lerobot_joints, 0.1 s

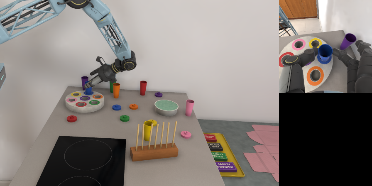R joints -10 57 13 88 27 76 -58, 574 340 96, -70 38 -61, 47 89 1, 36, tips 0 -32 175, 30 95 176, 0 28 178, -30 94 176. Torso joints 662. Camera 452 -1009 687, 27 86 -43, 96 -27 7
{"j1.pos": -9.6, "j2.pos": 57.2, "j3.pos": 13.2, "j4.pos": 87.7, "j5.pos": 26.6, "j6.pos": 75.9, "j7.pos": -58.1, "grip.pos": 24, "thumb_x.pos": 0.0, "thumb_y.pos": -31.6, "thumb_z.pos": 175.2, "index_x.pos": 30.3, "index_y.pos": 94.8, "index_z.pos": 176.1, "middle_x.pos": 0.0, "middle_y.pos": 27.8, "middle_z.pos": 177.7, "ring_x.pos": -30.3, "ring_y.pos": 94.3, "ring_z.pos": 175.9, "t1.pos": 661.6}

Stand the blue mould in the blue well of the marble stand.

{"j1.pos": -9.6, "j2.pos": 57.5, "j3.pos": 13.2, "j4.pos": 87.6, "j5.pos": 26.5, "j6.pos": 75.6, "j7.pos": -58.2, "grip.pos": 14, "thumb_x.pos": 0.0, "thumb_y.pos": -25.3, "thumb_z.pos": 173.9, "index_x.pos": 30.3, "index_y.pos": 94.4, "index_z.pos": 176.3, "middle_x.pos": 0.0, "middle_y.pos": 17.3, "middle_z.pos": 175.1, "ring_x.pos": -30.3, "ring_y.pos": 94.3, "ring_z.pos": 175.9, "t1.pos": 661.6}
